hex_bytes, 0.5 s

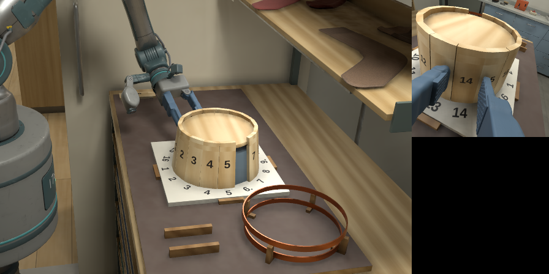R -32 604 1231, 41 46 -79, -89 2 -45, 45. Base. Camera 701, 2 46 89, 100 -5 0

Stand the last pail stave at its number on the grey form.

7D38107348017B57AC771800800800
